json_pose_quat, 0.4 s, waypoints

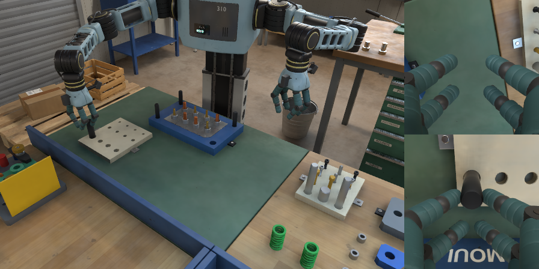R 608 -282 963, 0 0 -100, 30 95 0, 17, tips 18 -16 131, 19 17 131, -19 10 130, -19 -10 130. L 459 358 1067, 0 0 -100, 55 83 0, 27, tips 18 21 131, 19 -22 131, -19 -21 131, -19 21 131. Base. Camera 1346 405 1570, -77 -28 -57, -35 94 1
{"right": {"position": [0.608, -0.282, 0.963], "rotation": [0.001, -0.152, -0.988, 0.000], "gripper": 0.017, "thumb": [0.018, -0.016, 0.131], "index": [0.019, 0.017, 0.131], "middle": [-0.019, 0.010, 0.130], "ring": [-0.019, -0.010, 0.130]}, "left": {"position": [0.459, 0.358, 1.067], "rotation": [0.002, -0.288, -0.958, 0.000], "gripper": 0.027, "thumb": [0.018, 0.021, 0.131], "index": [0.019, -0.022, 0.131], "middle": [-0.019, -0.021, 0.131], "ring": [-0.019, 0.021, 0.131]}, "base": [0.000, 0.000, 0.000]}

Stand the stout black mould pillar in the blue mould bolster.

{"right": {"position": [0.608, -0.282, 0.969], "rotation": [-0.002, -0.147, -0.989, 0.001], "gripper": 0.002, "thumb": [0.018, -0.002, 0.125], "index": [0.019, -0.005, 0.121], "middle": [-0.019, -0.003, 0.124], "ring": [-0.019, 0.004, 0.122]}, "left": {"position": [0.459, 0.359, 1.067], "rotation": [-0.002, -0.288, -0.958, 0.000], "thumb": [0.019, 0.021, 0.131]}}
